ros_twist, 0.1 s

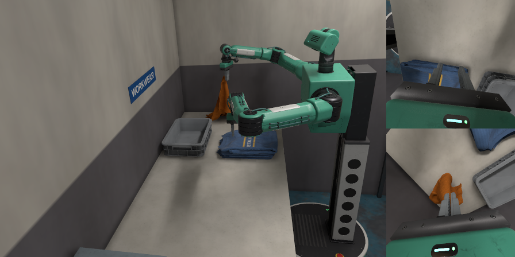R 619 -492 368, 0 0 -100, 42 91 0, 3. L 504 97 223, 0 1 -100, 100 0 0, 38. Base. Camera 366 1657 1016, 22 -88 -43, -98 -20 -9

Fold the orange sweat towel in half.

right_twist: {linear: {x: -0.002, y: 0.032, z: 0.110}, angular: {x: 0.00, y: 0.01, z: -0.13}}
right_gripper: {position: 0.004}
left_twist: {linear: {x: 0.000, y: 0.000, z: 0.000}, angular: {x: 0.00, y: 0.00, z: 0.00}}
left_gripper: {position: 0.038}
cmd_vel: {linear: {x: 0.000, y: 0.000}, angular: {z: 0.00}}
